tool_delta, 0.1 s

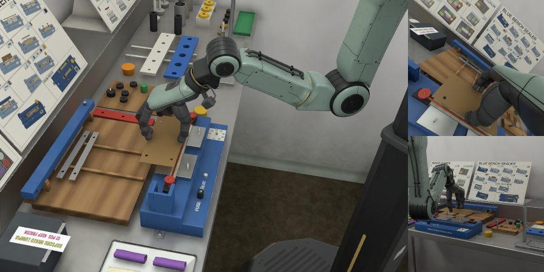R -66 730 863, -2 100 0, -98 -2 18, 63, tips 19 16 149, 31 96 150, 8 100 150, -14 52 67. Base. Camera 855, 3 65 76, 100 -4 0

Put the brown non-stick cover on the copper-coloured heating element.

R489471502501500501486t501514499i500493500m500493499r500500500 B500500500
